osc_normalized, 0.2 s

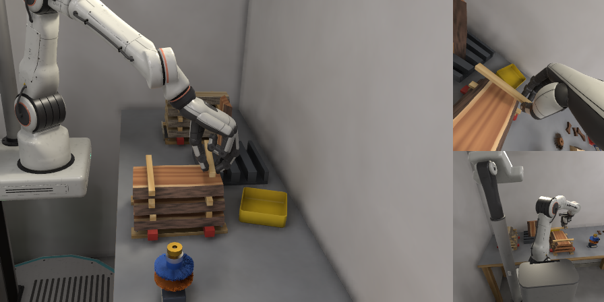R 529 -339 199, 1 -6 -100, 100 -2 1, 11, tips 22 49 177, 34 83 178, 9 81 178, -15 61 79, -31 60 73. Base. Camera 315 -1337 741, 22 87 -44, 98 -21 8

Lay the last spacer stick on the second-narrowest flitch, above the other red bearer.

[-0.035, -0.009, -0.088, 0.000, 0.000, 0.000, 1.00, 0.000, 0.000, 0.000, 0.000, 0.000, 0.000, 0.000, 0.000, 0.000, 0.000, 0.000, 0.000, 0.000, 0.000, 0.000, 0.000, 0.000, 0.000]
